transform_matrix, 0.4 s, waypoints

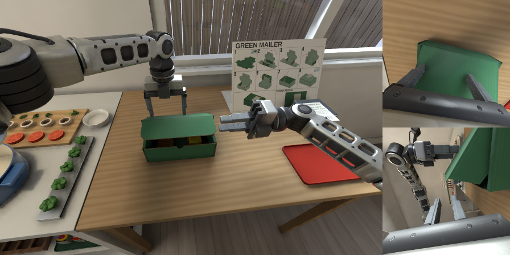R 410 -135 178, 5 100 -5, 11 -5 -99, 26. L 536 22 132, -9 0 -100, -2 -100 0, 100. Base. Head -7 46. Camera 120 -10 477, 69 -8 -72, -12 -99 0
right matrix: 0.993 0.106 0.046 0.410 -0.041 -0.054 0.998 -0.135 0.108 -0.993 -0.049 0.178; gripper: 0.026
left matrix: 0.996 -0.020 -0.087 0.536 -0.021 -1.000 0.000 0.022 -0.087 0.002 -0.996 0.132; gripper: 0.100
base: 0.000 0.000 0.000
head: -0.119 0.801

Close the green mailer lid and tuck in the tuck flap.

right matrix: 0.957 0.229 0.180 0.396 -0.028 -0.542 0.840 -0.087 0.290 -0.808 -0.512 0.208; gripper: 0.000
left matrix: 0.996 -0.020 -0.087 0.536 -0.020 -1.000 0.002 0.023 -0.087 -0.001 -0.996 0.131
